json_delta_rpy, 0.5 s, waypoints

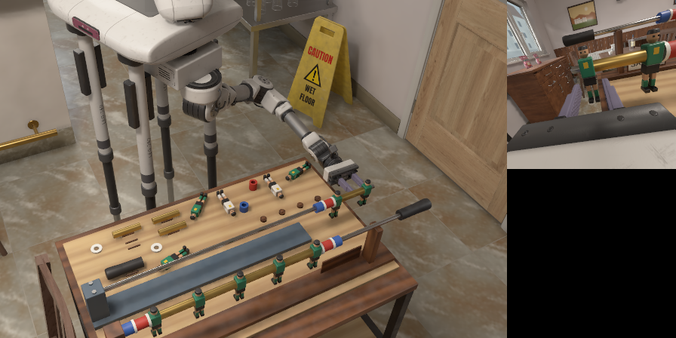R 764 192 88, 94 -34 5, -34 -94 2, 39. Base. Camera 1338 -1047 1371, -47 57 -68, 75 66 4

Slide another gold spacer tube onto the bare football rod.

{"arm": {"position": {"x": -18.6, "y": -17.5, "z": 45.5}, "rotation": {"roll": 3.5, "pitch": 7.1, "yaw": 1.2}, "grip": 0.31}, "base": {"forward": 0.0, "left": -0.1, "turn_left": 0.0}}
